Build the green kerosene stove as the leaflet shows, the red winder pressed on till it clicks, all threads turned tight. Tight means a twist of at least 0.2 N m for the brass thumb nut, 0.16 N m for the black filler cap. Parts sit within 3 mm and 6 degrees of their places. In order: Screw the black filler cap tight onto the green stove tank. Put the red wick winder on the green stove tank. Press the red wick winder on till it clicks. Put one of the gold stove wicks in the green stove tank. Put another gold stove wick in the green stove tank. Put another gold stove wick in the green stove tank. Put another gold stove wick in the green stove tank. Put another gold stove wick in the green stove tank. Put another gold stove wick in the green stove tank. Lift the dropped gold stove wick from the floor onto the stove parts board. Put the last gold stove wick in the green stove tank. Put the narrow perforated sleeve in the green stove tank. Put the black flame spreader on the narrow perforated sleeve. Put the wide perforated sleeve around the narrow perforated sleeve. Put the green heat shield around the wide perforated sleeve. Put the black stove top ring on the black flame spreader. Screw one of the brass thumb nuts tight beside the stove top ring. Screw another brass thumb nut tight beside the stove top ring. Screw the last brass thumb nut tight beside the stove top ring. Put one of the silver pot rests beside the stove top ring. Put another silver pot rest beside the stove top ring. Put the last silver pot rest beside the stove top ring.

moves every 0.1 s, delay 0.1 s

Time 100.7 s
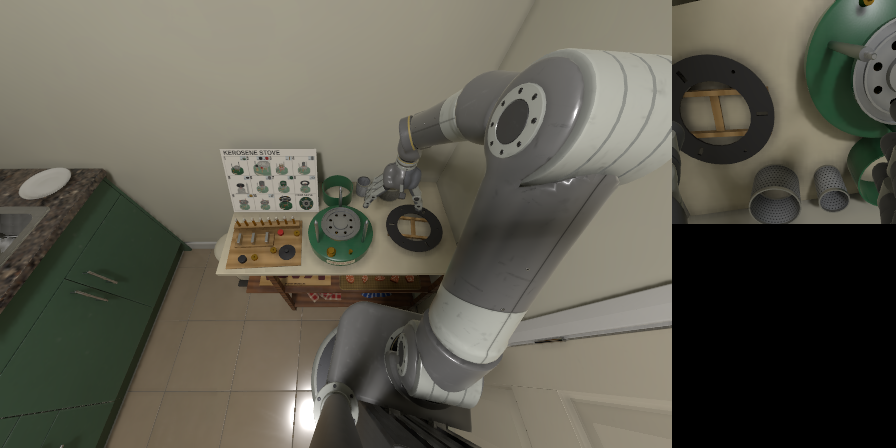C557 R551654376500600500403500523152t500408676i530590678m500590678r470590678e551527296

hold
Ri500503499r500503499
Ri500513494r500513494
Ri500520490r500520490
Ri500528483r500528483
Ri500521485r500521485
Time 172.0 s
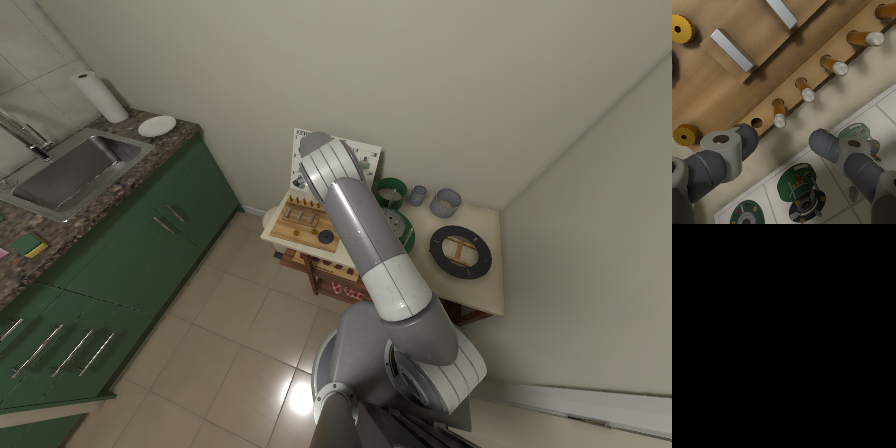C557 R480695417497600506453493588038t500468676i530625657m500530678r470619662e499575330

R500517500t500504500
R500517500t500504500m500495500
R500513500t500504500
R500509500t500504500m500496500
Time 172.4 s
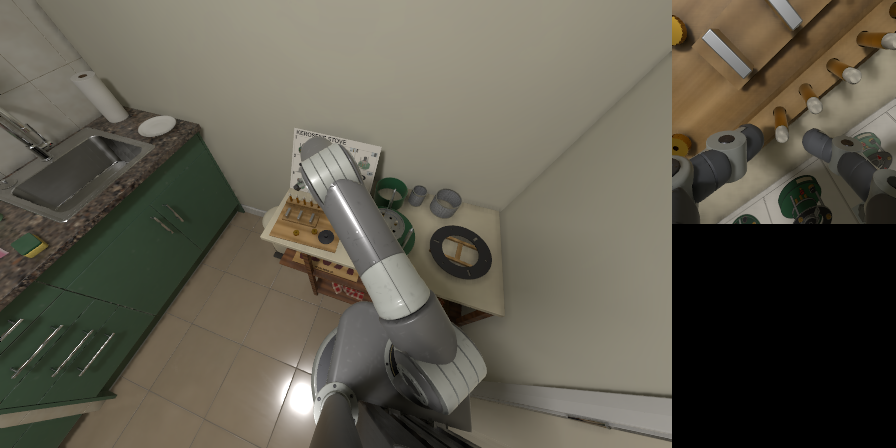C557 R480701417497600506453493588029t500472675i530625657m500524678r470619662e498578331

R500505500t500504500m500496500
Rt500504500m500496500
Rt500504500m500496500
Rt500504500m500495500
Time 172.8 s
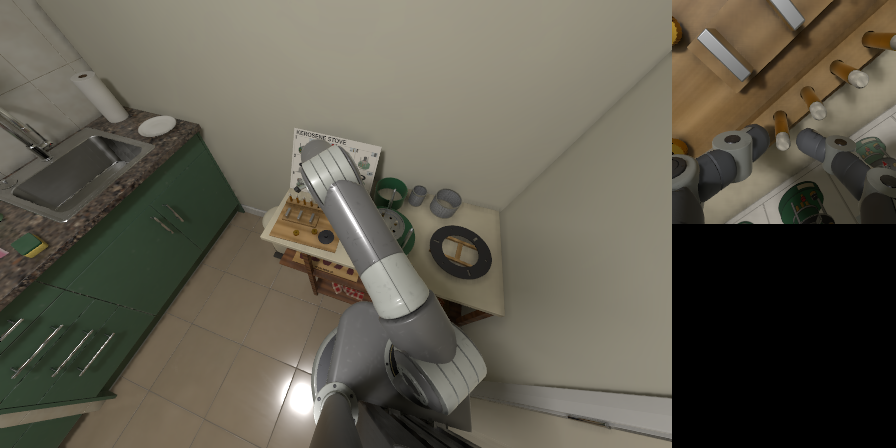C557 R480703417497600506453493588019t500477675i530625657m500520678r470619662e498580332

Rt500504500
Rt500504500m500495500
Rt500504500m500495500
Rt500504500m500495500
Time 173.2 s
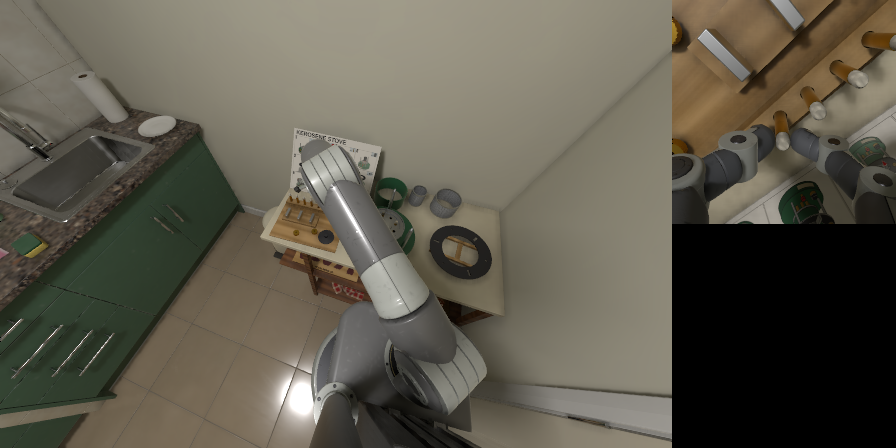C557 R480703417497600506453493588010t500481675i530625657m500515678r470619662e498580332

Rt500499500m500499499
Rt500503499i500497502m500494497r500504496
Rt500506497i500493506m500489495r500500499
Rt500509496i500493506m500486494r500496503
Ri500492506m500488495r500495504
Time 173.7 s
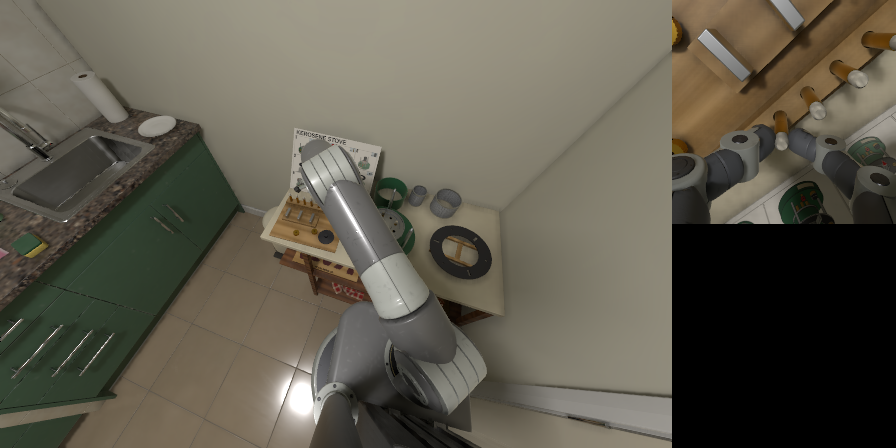C557 R480703417497600506453493588007t500482675i530622659m500512677r470618663e498580332

Ri500492506m500487495r500496503
R500498500t500508497i500492506r500497502
R500489500i500492505e497495496
R501478500i500492505r500499500
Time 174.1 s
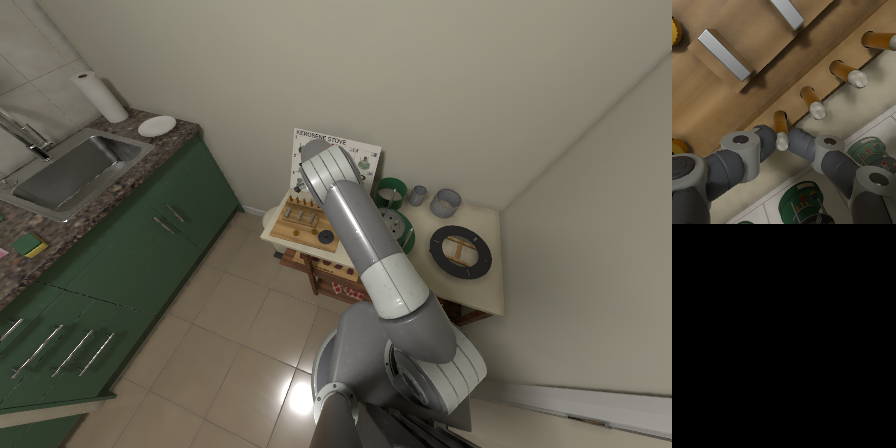C557 R480703417497600506453493588006t500483675i530612667m500512677r470609670e498579332

R501470499i500492505r500501499
R505469497500499500500i500492505
R516473491499495500500
R528478483499490500500
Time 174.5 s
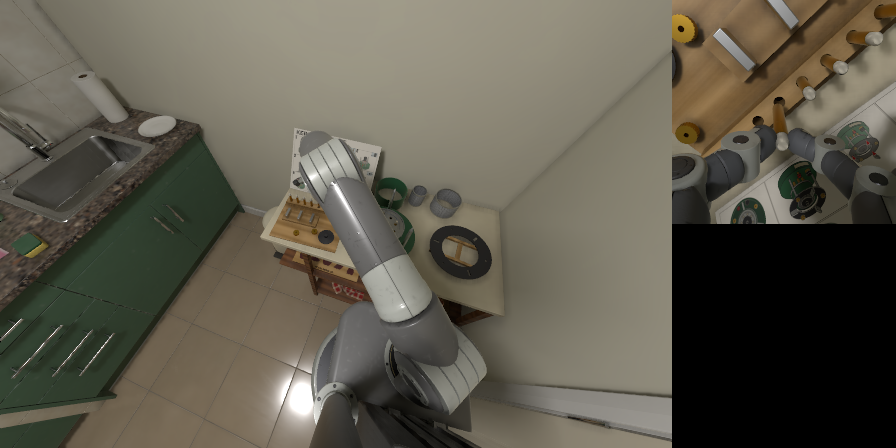C557 R481692416497600507452493588006t500483675i530603673m500512677r470603673e499572328

R541479476499485500500
R548477471499483499500
R551476470499482499500
R550477469499482500500e532465481
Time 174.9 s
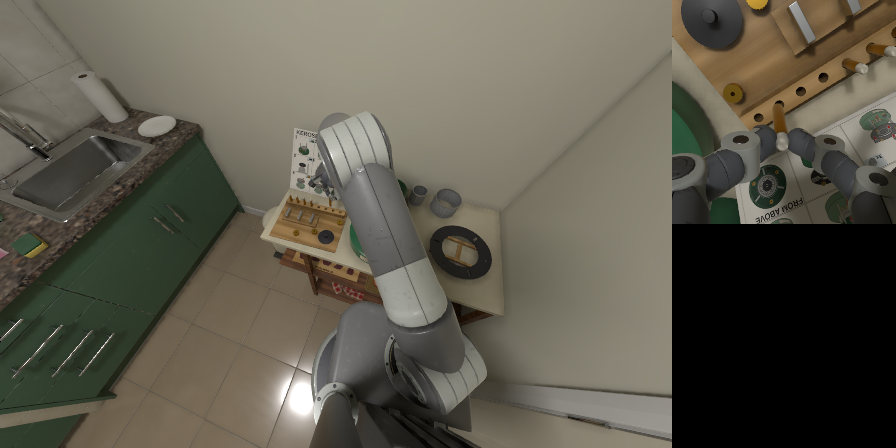C557 R497682406496600506435493576006t500483675i530599675m500512677r470603673e509556322

R551477469499482500500e531468479
R551477469499481499500
R551477470499481499500
R552477470499482500500
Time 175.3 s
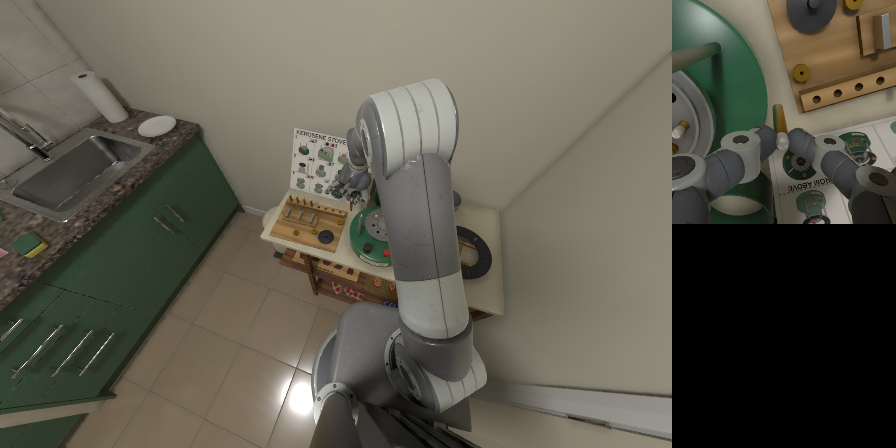C557 R519671393495600505417493555006t500483675i530599675m500512677r470603673e524540313

R552477470499482500500
R551478469499482500500
R550483470499482499500
R547492473499483499500
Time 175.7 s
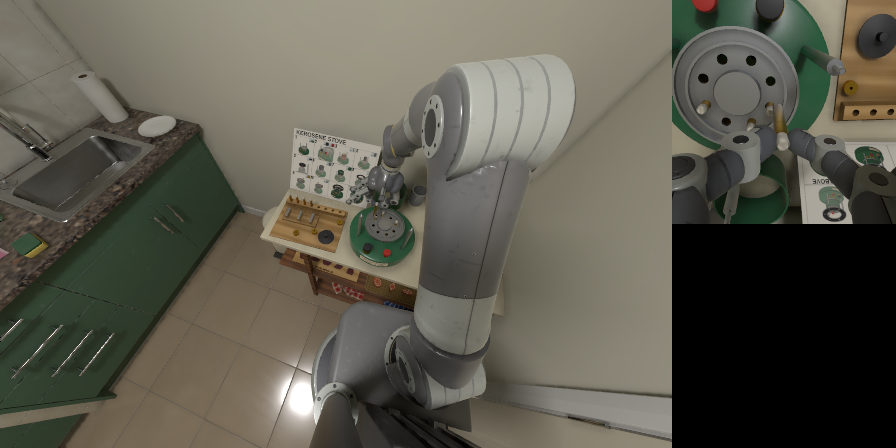C557 R541661379493600503405493529006t500483675i530599675m500512677r470603673e538530301

R537509479498487500500
R526525485498491500500e507505511
R514531492499495500500
R506527496
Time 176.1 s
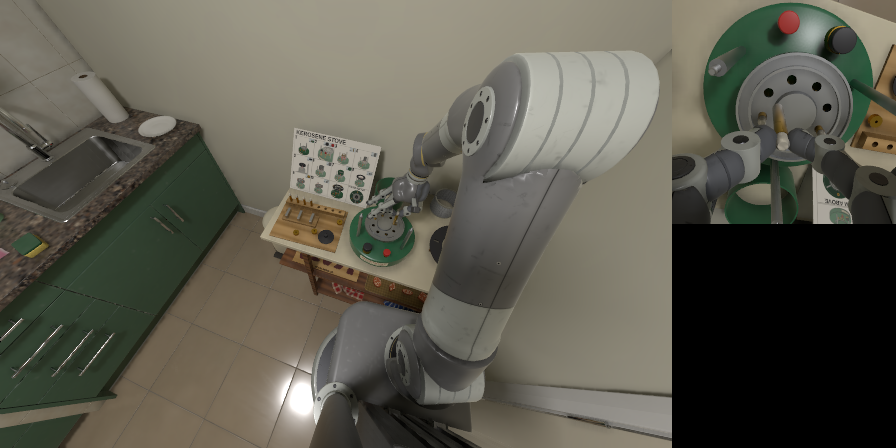C557 R558664370493600501401493509006t500483675i530599675m500512677r470603673e545528299

R502515499
hold
R500500500
hold
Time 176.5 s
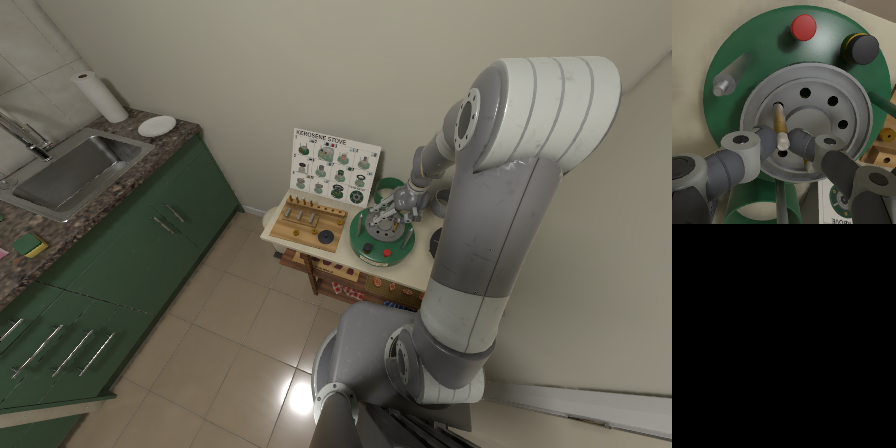C557 R559672368493600500401493508006t500483675i530599675m500512677r470603673e546531303

R501501500
R500504500
R500507500501500500500
R500509501
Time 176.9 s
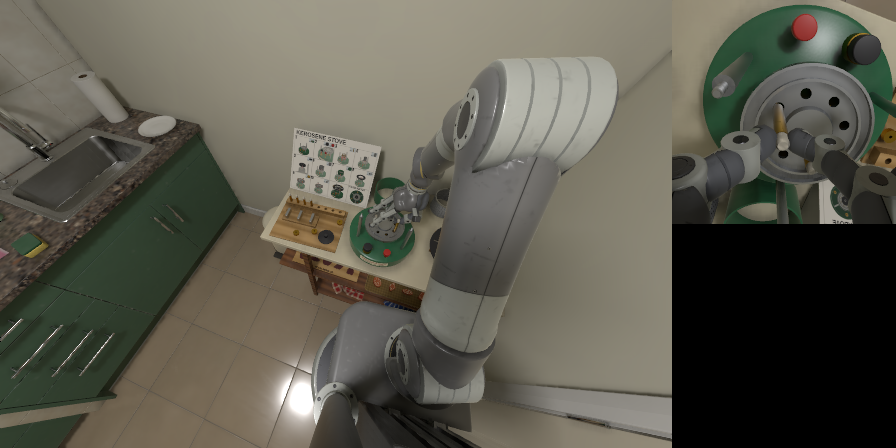C557 R559673369493600500401493508006t500483675i530599675m500512677r470603673e546531304

R500512501500500501500
R499519500
R500526500
R500523500501500500500
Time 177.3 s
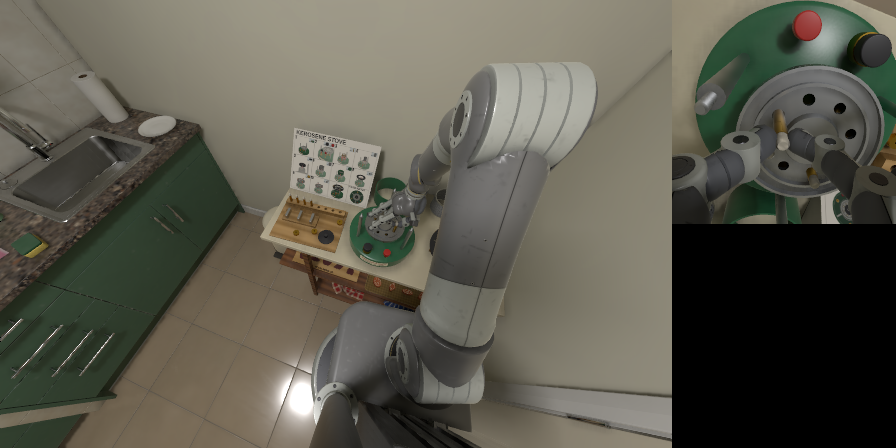C557 R559680369492600500401492508006t500483675i530599675m500512677r470603673e547534308

R500515500
R500507499
hold
hold
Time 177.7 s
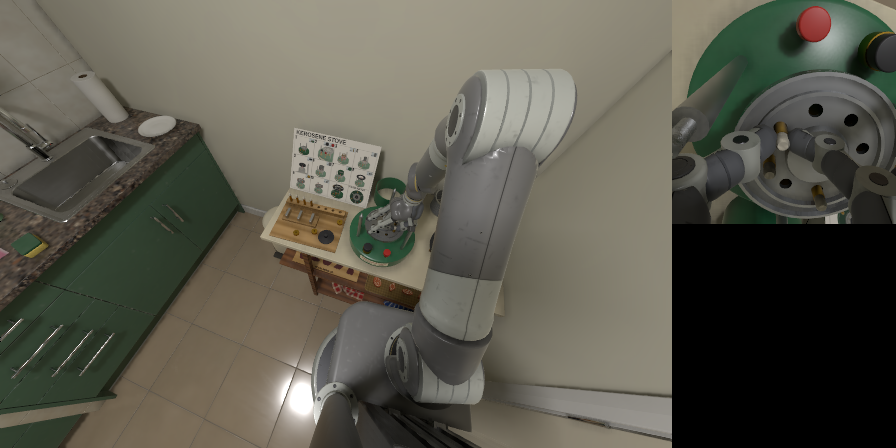C557 R559686369492600501401492508006t500483675i530599675m500512677r470603673e549537312

hold
R500498500t500504499m500494498r500502499
Rt500501500m500499500r500501500
Rt500498500m500501500
Rt500497500m500503500
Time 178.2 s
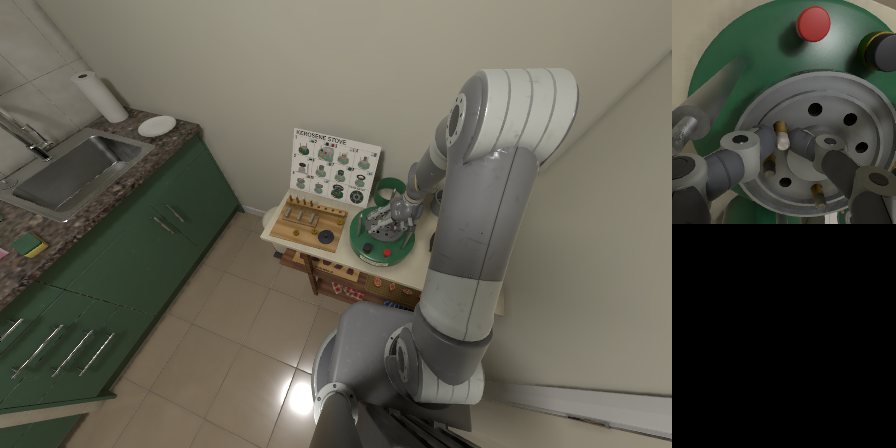C557 R559686369492600501401492508007t500482675i530599675m500513678r470603673e549537312

Rt500496499m500503499r500499501
R500497500t500492500i500507496m500510500r500506496
R500486500t500487500i500515491m500515500r500513491
R500472500t500490501i500515490m500513501r500511492
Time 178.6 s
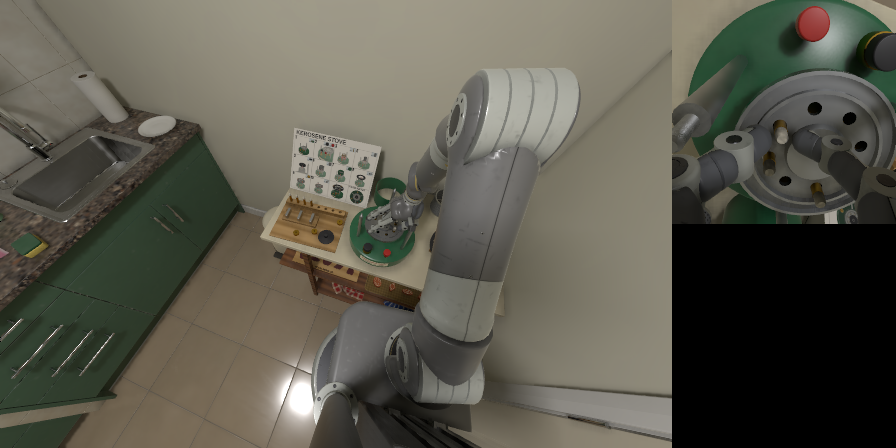C557 R559684369492600501401492508020t500476675i530603673m500519678r470606671e549537311

R499457500i500512491m500508500r500511492
R497449502499499500500i500510492m500504500r500510492e491481469
R488459507499497500500t500498500i500510492r500509493
R476477513499495500500
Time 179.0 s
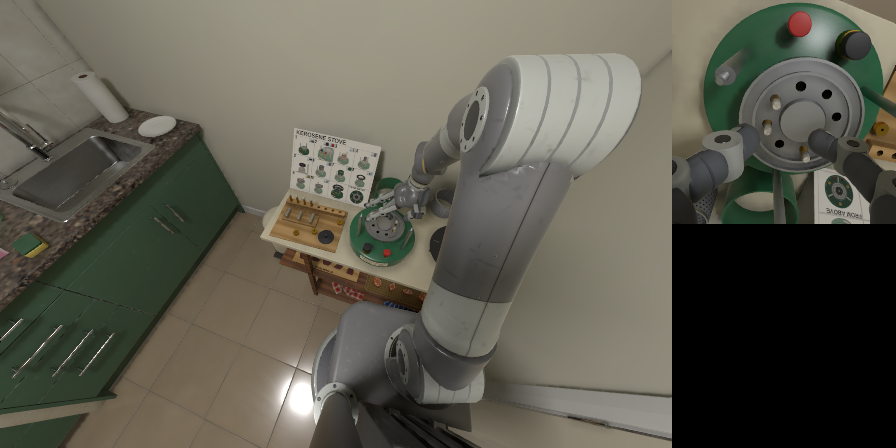C557 R558666370492600502401492506038t500468676i530619662m500530678r470621661e546530301

R462496523499493499500
R451508529500491499500i500502498r500503497
R445514531500489500500i500501499
R444514531500489500500
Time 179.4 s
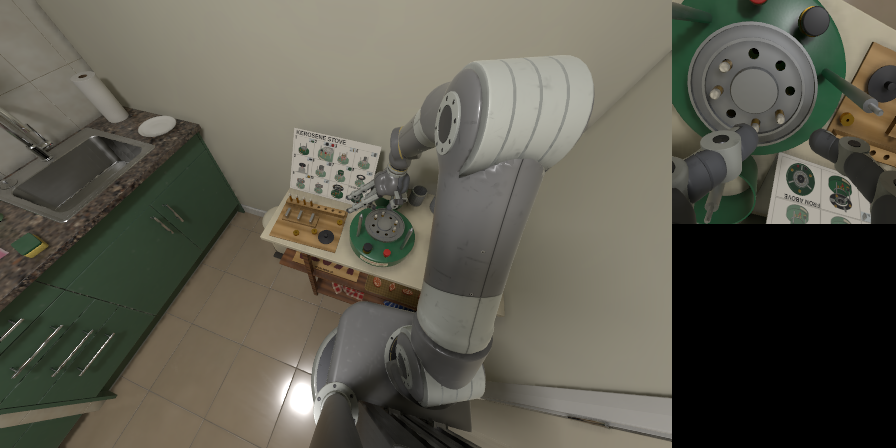C557 R540665380493600500400493495040t500467676i530624657m500531678r470622659e541531303

R444514532501489500500e476521527
R444514532501489500500e475524526
R444514531501489500500e476526526
R445514532501489501500e477529526
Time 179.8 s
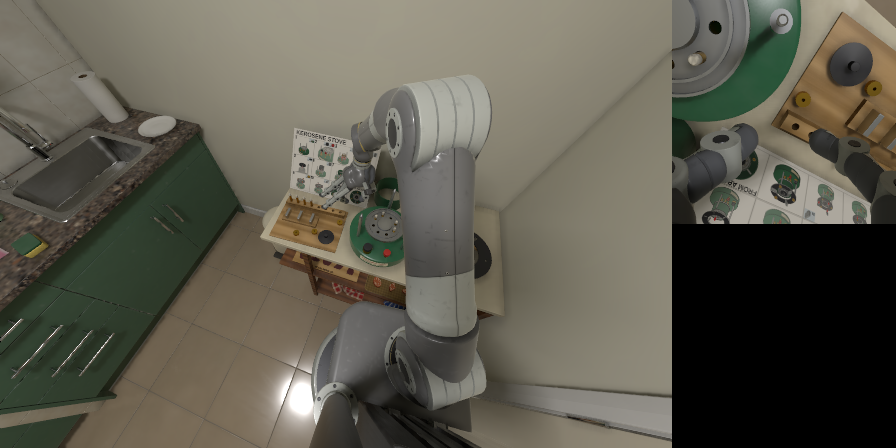C557 R516671394494600498403494478040t500467676i530624657m500531678r470622659e531541315

R445514532501489501500
R445514532501489500500
R444514532501489500500
R446516531501489501500
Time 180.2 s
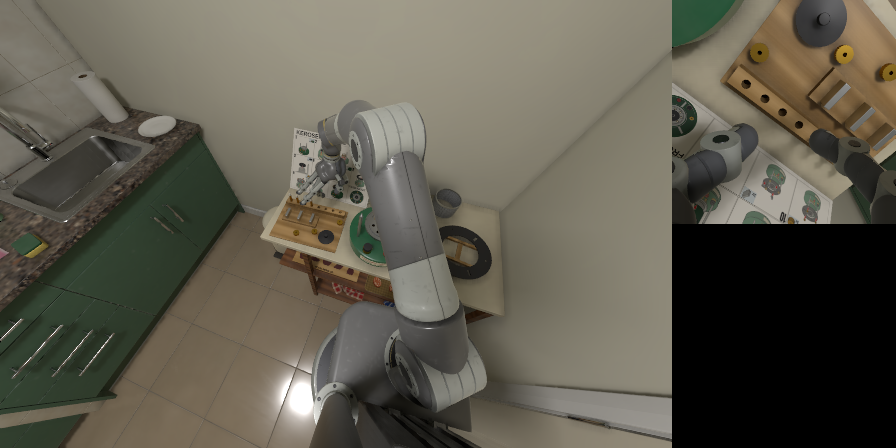C557 R491677408494600497408494462040t500467676i530624657m500531678r470622659e520555327

R455524526501491501500
R465532521501493501500
R479533513501496501500
R492529506
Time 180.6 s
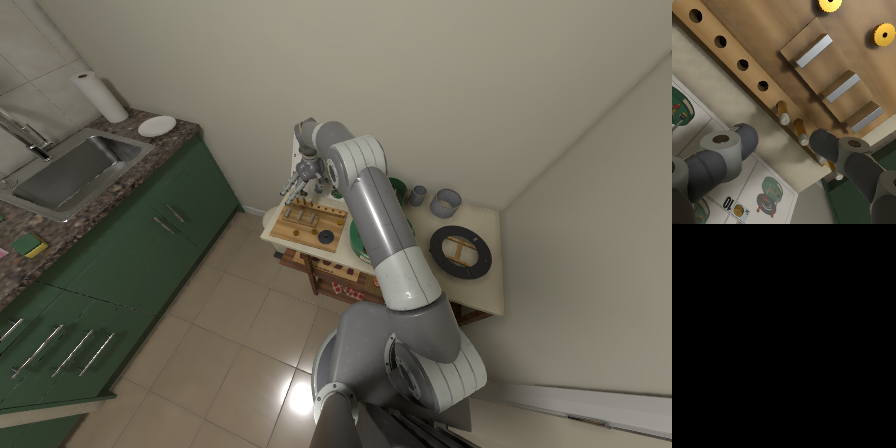C557 R472689418494600496413493450040t500467676i530624657m500531678r470622659e511577336

R499516502
hold
hold
hold
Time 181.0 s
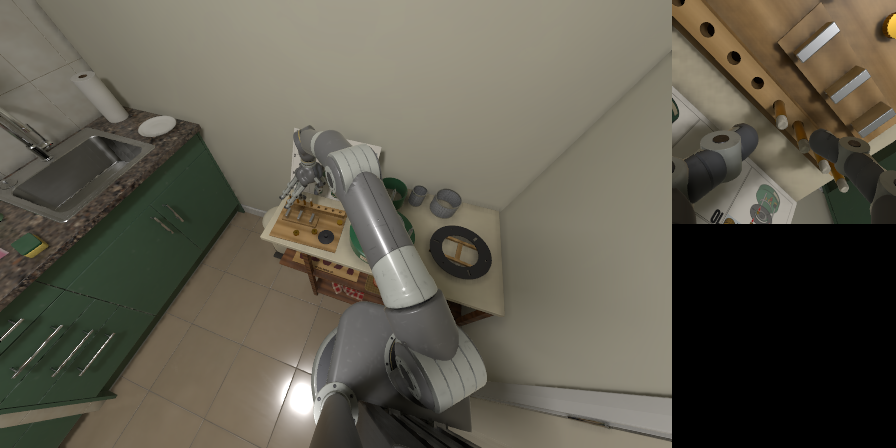C557 R471694419494600497414493450040t500467676i530624657m500531678r470622659e509583339

R501508500t500504500m500496500r500503498
R500515500t500505500m500495500
R500517499m500495500
R500515499t500505500m500495500
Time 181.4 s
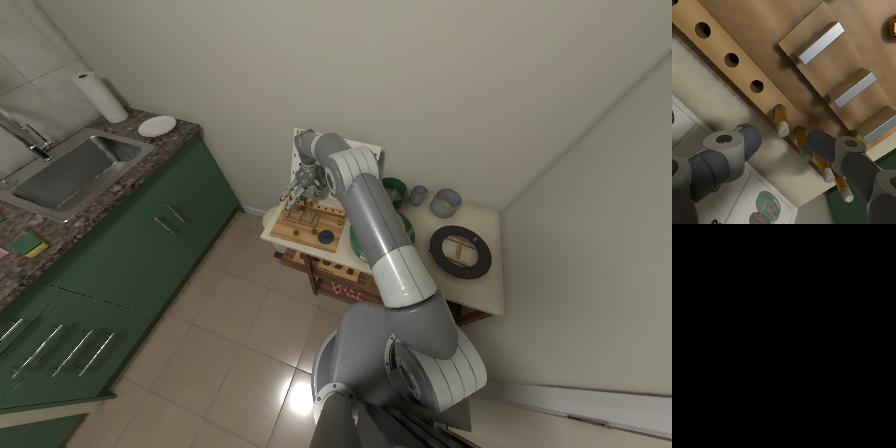C557 R471699419494600497414493450033t500470676i530624657m500527678r470624658e509585339

R500511500t500505500m500495500
R500507500m500495500e495506501
R500504500t500504500m500495500
Rt500504500m500495500
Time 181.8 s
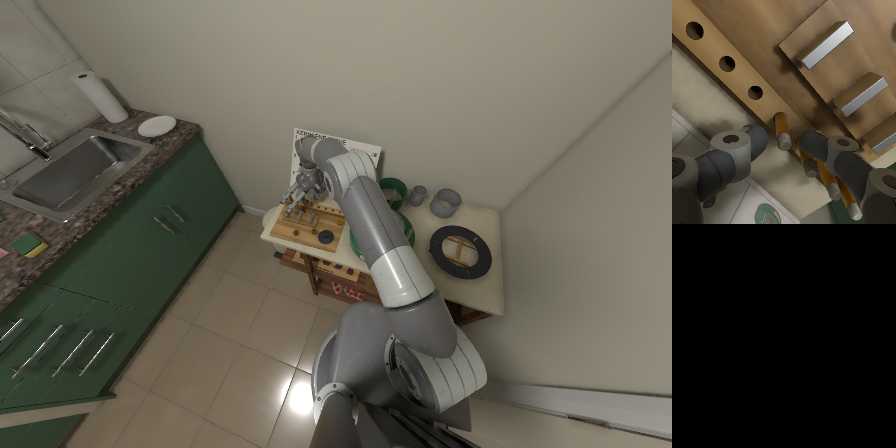C557 R471703419494600497414493450023t500475676i530624657m500521678r470624657e508588340

Rt500504500m500495500
Rt500504500m500495500
R500499500t500504500m500495500
Rt500504500m500495500
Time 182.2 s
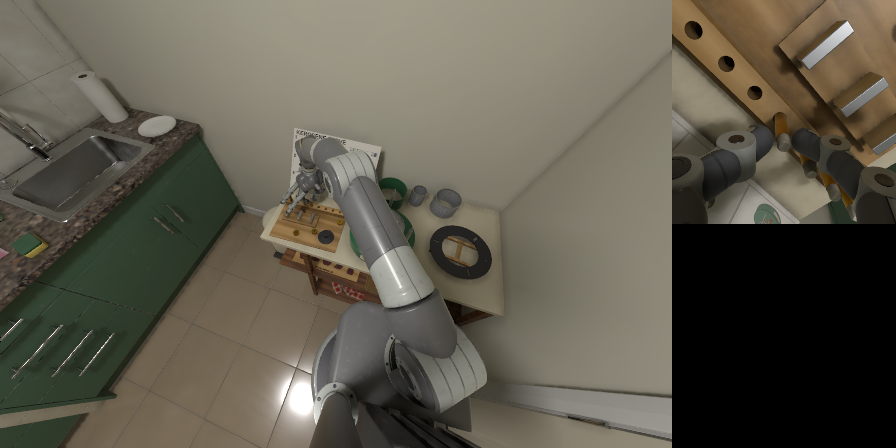C557 R471703419494600497414493450013t500480676i530624657m500516678r470625657e508588340

Rt500504500m500495500
Rt500500501m500499499
Rt500503499i500498502m500494497r500498502
Rt500507497i500493506m500489495r500493506
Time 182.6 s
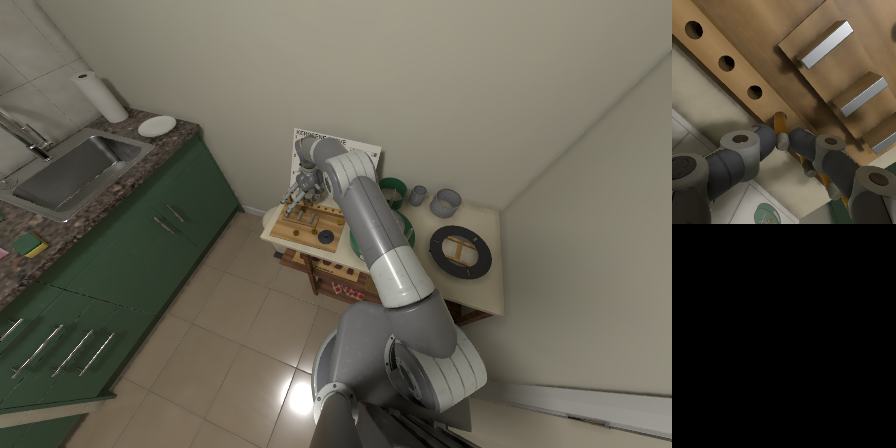C557 R471703419494600497414493450009t500481676i530624657m500513678r470624657e508588340

Rt500509496m500486494r500493506
Ri500492506r500492506
Rt500509496i500492506r500492506
Ri500492506r500492506
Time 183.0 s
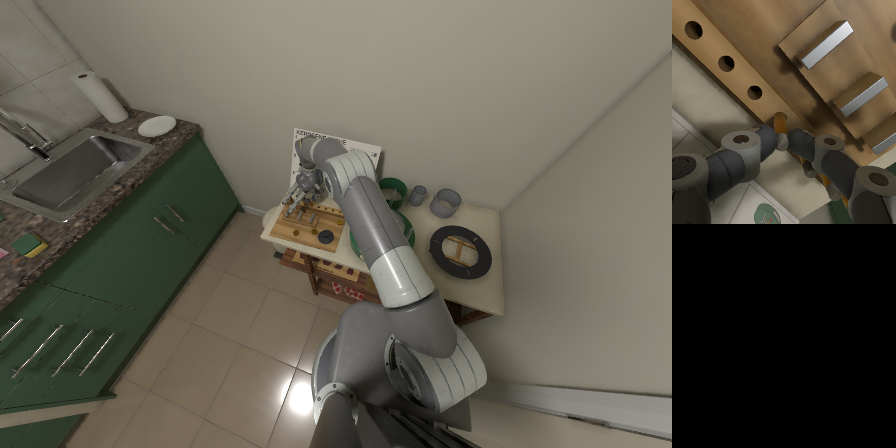C557 R471703419494600497414493450006t500483675i530616664m500512677r470616664e508588340

R500494500i500492505m500486495r500492505
R500483500i500492505r500492505
R500471500i500492505r500492505
R501462499i500492505r500492505
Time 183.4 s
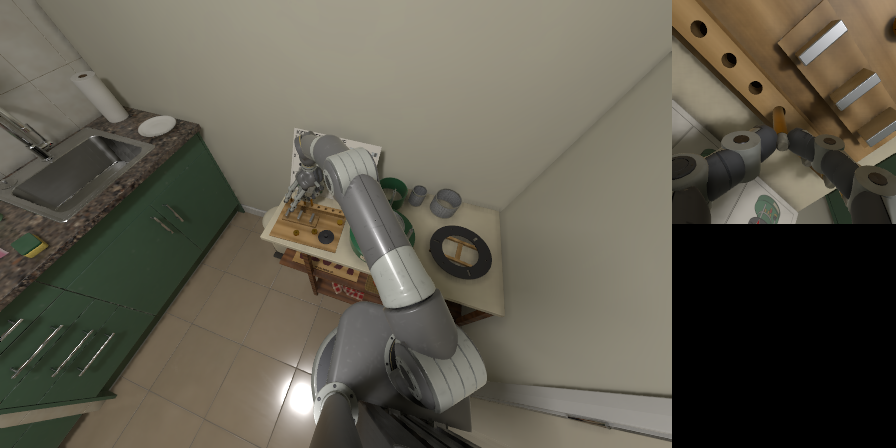C557 R471698419494600497414493450005t500483675i530606671m500512678r470606670e508586339

R507460497r500492504
R517465493
R532472488
R547477483499501500500r500497501
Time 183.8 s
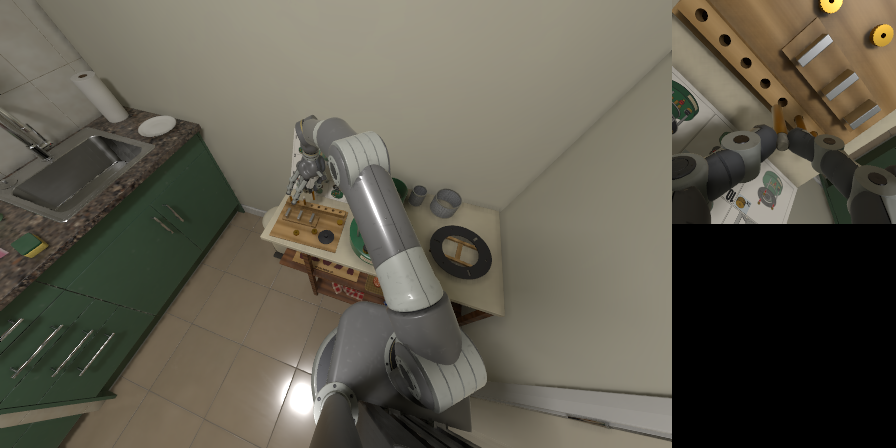C557 R476682417494600497414493450005t500483675i530600675m500512678r470598675e511574335

R555479479499502500500
R557480477e526462481
R557480477499501499500
R557480478499502499500
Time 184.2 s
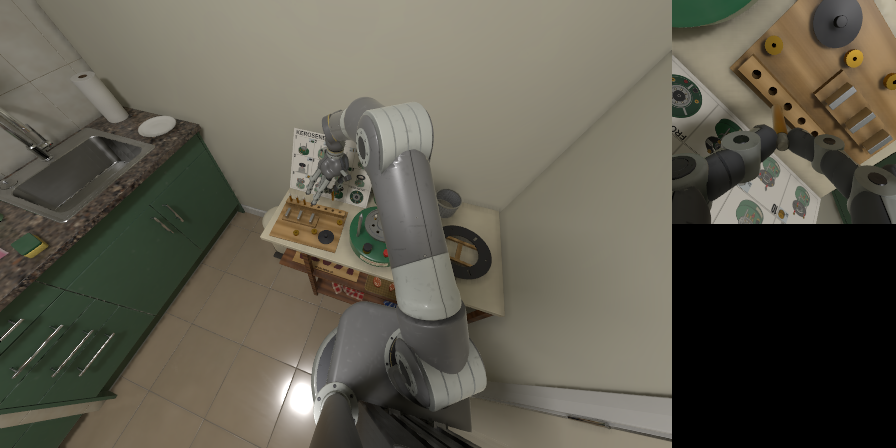C557 R503672406494600497413493452005t500483675i530600675m500512678r470595676e526552326

R558480478
R559481478499501500500
R558481478499502499500
R558480478e520480479
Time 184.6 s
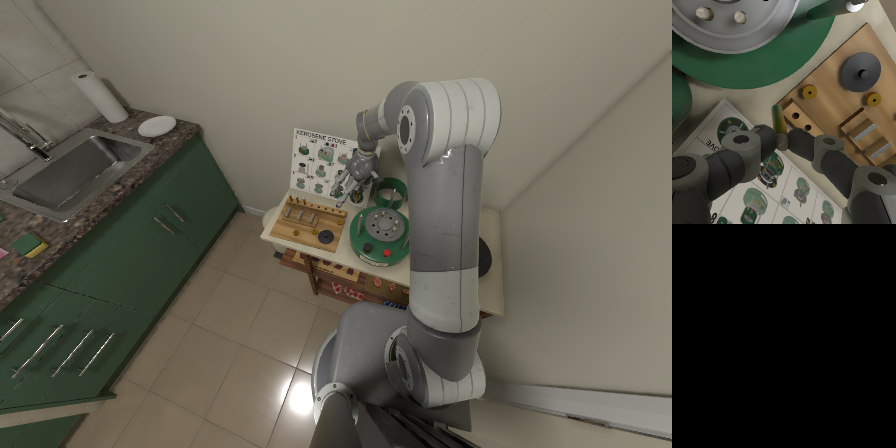C557 R525664398493600498412493454005t500483675i530600675m500512678r470595676e536543318

R557483478499501500500e518484480
R555489479499502500500e519488484
R549502482
R537519487
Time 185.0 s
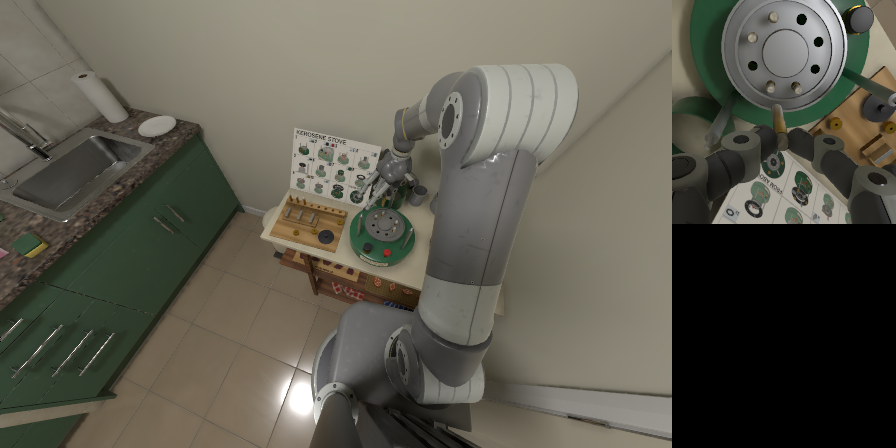C557 R550659388493600498410493456005t500483675i530600675m500512678r470595676e545535309

R523531491
R510531496
R503522499
hold
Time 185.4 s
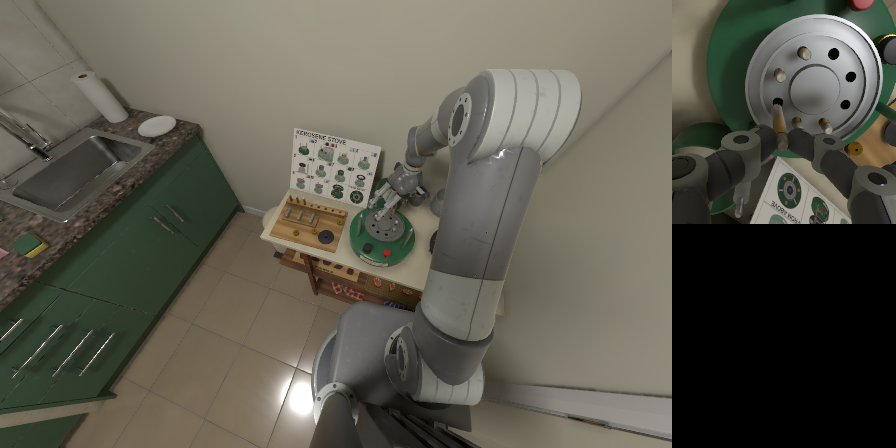C557 R558671385494600497410493456005t500483675i530600675m500512678r470595676e550537312

R500502499
hold
hold
hold
R500503501499501501500
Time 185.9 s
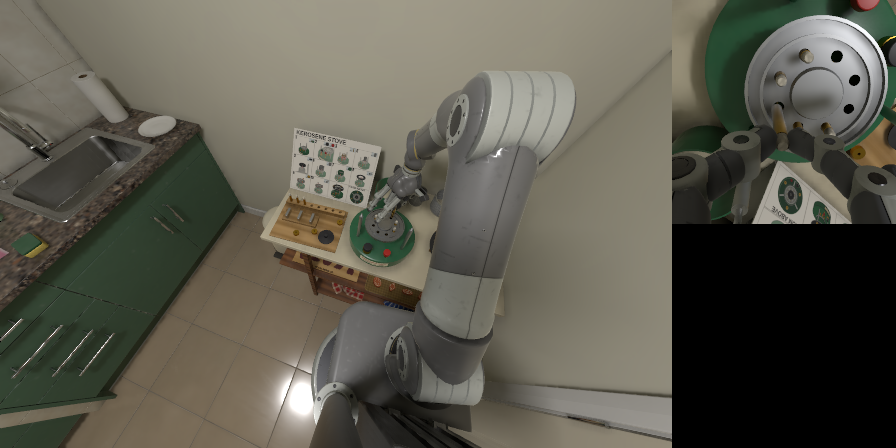C557 R559672385494600497410493456005t500483675i530600675m500512678r470595676e550538314

R500507501
R500510500499500502500
R500512500
R500519500
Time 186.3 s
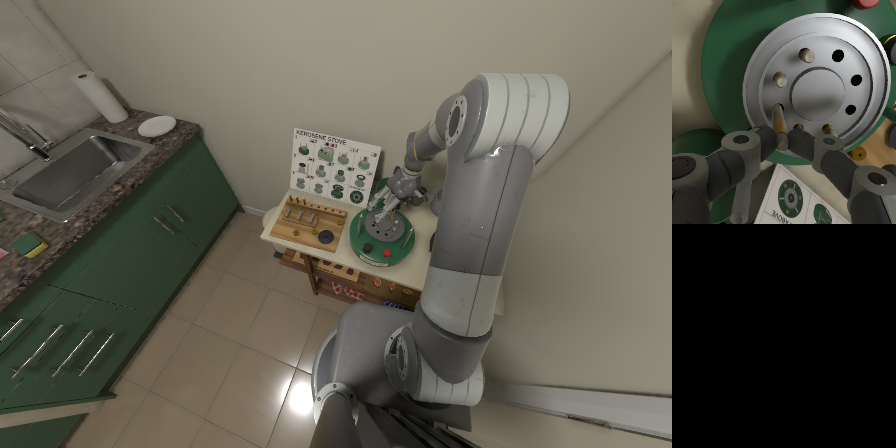C557 R558675385492600495410491457005t500483675i530600675m500512678r470595676e551540315

R500525500
R500523500
R500516500
R500507500e498503504
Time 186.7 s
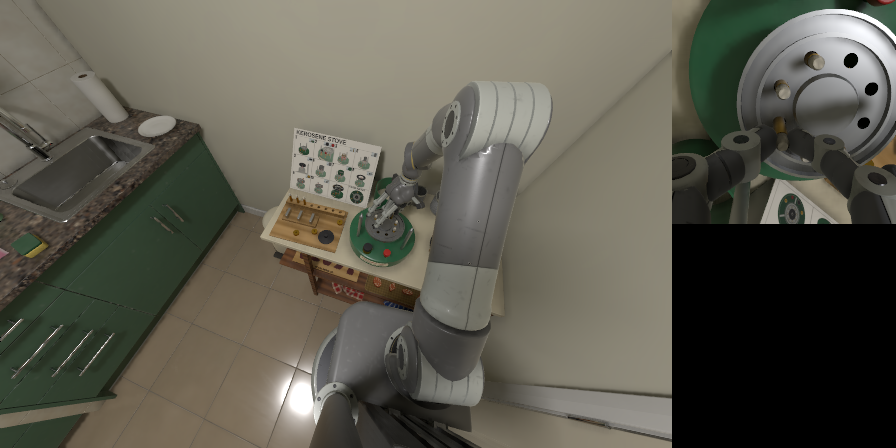C557 R558684385492600495410490457005t500483675i530599675m500512678r470595676e552544320

Re497501501
R500500500
hold
Rt500506498m500490496
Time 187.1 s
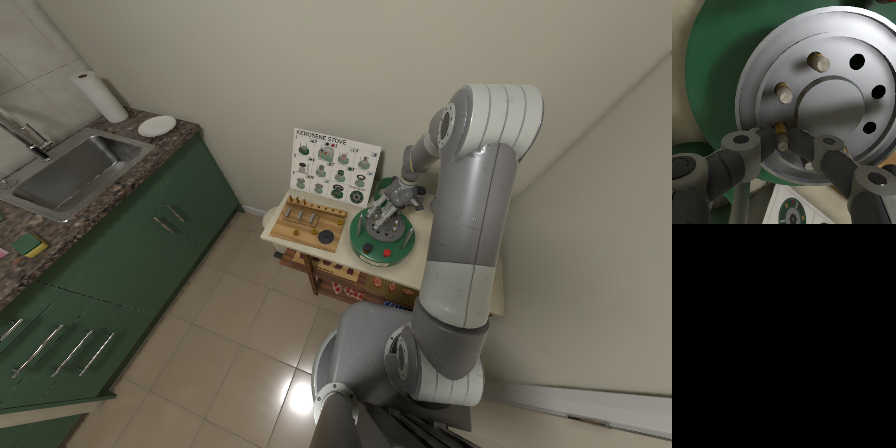C557 R558686385492600495410490457005t500483675i530600675m500512678r470595676e552545322

R500499500t500502499m500496498
R500498500t500499500m500501500
Rt500498500m500502500
Rt500497500m500503500
